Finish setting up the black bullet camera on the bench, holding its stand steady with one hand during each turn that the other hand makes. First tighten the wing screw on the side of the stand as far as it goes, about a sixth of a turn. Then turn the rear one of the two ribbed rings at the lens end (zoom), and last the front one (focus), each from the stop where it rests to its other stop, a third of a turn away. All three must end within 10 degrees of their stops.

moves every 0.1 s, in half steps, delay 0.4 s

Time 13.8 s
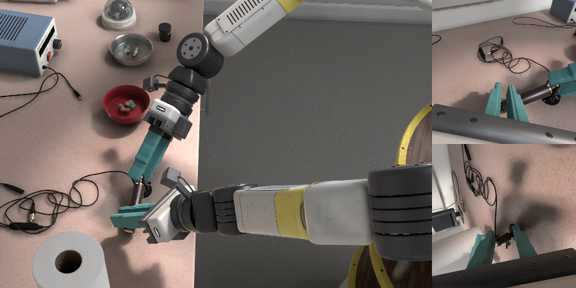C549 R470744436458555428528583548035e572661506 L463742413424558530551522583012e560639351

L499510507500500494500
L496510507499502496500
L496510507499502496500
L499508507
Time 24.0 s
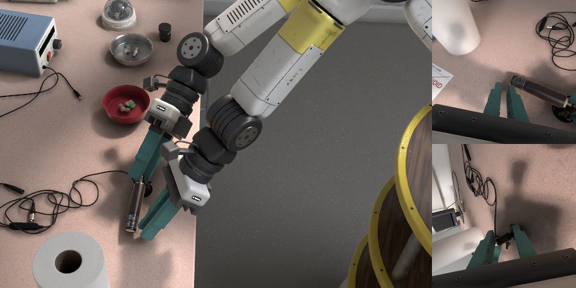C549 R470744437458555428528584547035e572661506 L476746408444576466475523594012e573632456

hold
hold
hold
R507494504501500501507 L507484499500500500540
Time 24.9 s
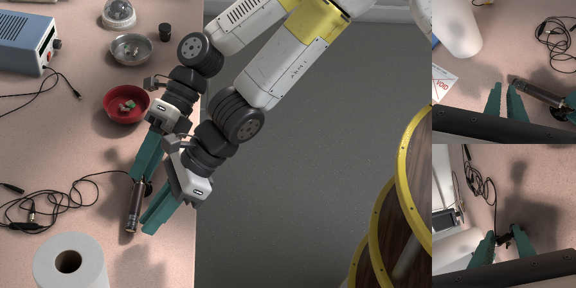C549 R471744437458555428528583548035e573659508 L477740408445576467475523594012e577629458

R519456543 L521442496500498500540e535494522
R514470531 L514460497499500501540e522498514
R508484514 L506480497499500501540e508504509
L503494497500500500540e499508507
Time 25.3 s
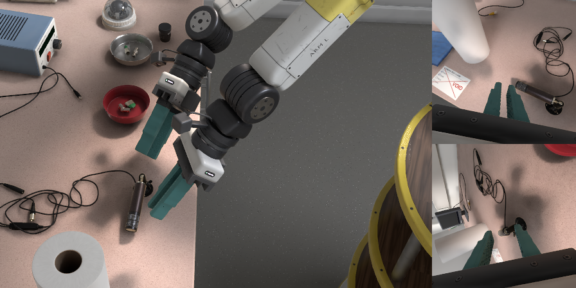C549 R475730447458555428528583548042e580647514 L482725407445576467475523594018e588622461

L501500499500500500540e496508504
hold
hold
hold
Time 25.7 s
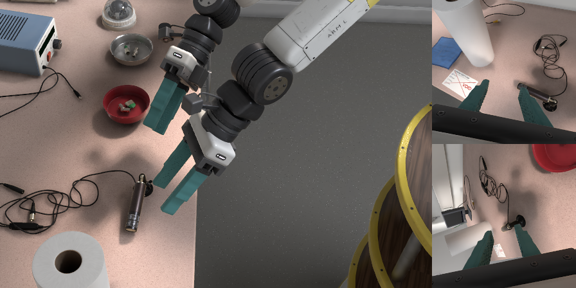C549 R478725453458555428528583548042e582644516 L484717407444576466475523594080e592621462

hold
hold
hold
R500498497
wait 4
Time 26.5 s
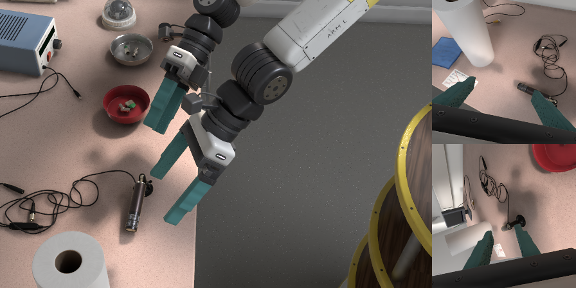C549 R477725453458555428528583548042e582644515 L484717407444576466475523594109e592621462

hold
hold
hold
hold
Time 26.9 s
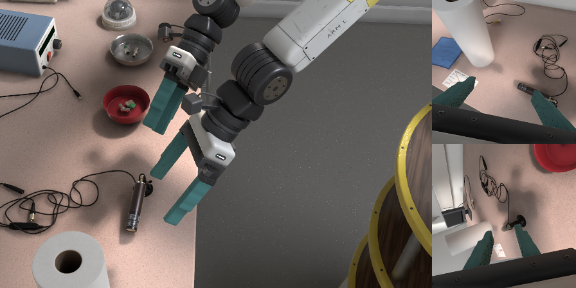C549 R477725452458555428528583548042e582644515 L484717407444576466475523594109e592621462

hold
hold
hold
hold
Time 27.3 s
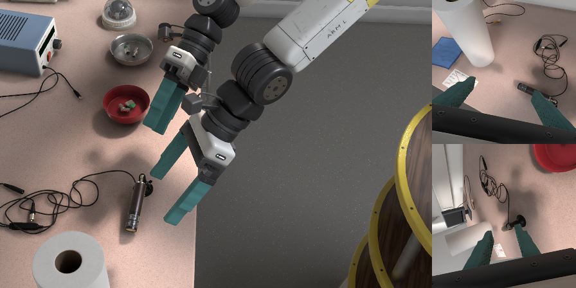C549 R477725452458555428528583548042e582644515 L484717407444576466475523594109e592621462

done
